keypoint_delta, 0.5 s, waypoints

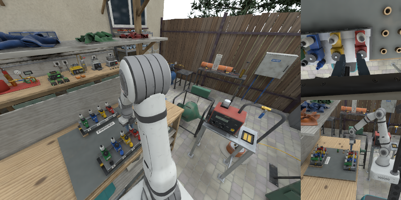R -143 565 457, -1 100 0, 69 1 72, 25. Base. Camera 728, 0 58 81, 100 0 0

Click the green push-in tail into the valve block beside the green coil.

R472519665499501499505500505 B500500500
